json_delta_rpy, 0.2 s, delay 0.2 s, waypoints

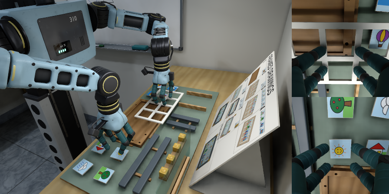R 398 -162 67, 0 0 -100, -100 -6 0, 33, tips 19 -25 131, 19 24 131, -19 24 131, -19 -24 131. L 422 146 67, 1 1 -100, 1 100 1, 45, tips 19 31 131, 19 -30 131, -19 -30 131, -19 31 131. Base. Camera 720 -497 492, -44 74 -50, 88 47 -9

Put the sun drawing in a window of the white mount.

{"right": {"position": {"x": 0.7, "y": 0.0, "z": 0.4}, "rotation": {"roll": -0.1, "pitch": -0.1, "yaw": -0.1}, "thumb": {"thumb_x": 0.0, "thumb_y": -0.2, "thumb_z": 0.0}, "index": {"index_x": 0.0, "index_y": 0.4, "index_z": 0.1}, "middle": {"middle_x": 0.0, "middle_y": 0.4, "middle_z": 0.1}, "ring": {"ring_x": 0.0, "ring_y": -0.4, "ring_z": 0.1}}, "left": {"position": {"x": -42.5, "y": -45.1, "z": -10.3}, "rotation": {"roll": -0.2, "pitch": 0.8, "yaw": 0.2}, "grip": 0.27, "thumb": {"thumb_x": 0.0, "thumb_y": -12.5, "thumb_z": -2.7}, "index": {"index_x": 0.0, "index_y": 17.8, "index_z": -4.8}, "middle": {"middle_x": 0.0, "middle_y": 17.4, "middle_z": -4.7}, "ring": {"ring_x": 0.0, "ring_y": -18.5, "ring_z": -4.6}}, "base": {"forward": 0.1, "left": 0.2, "turn_left": 0.0}}
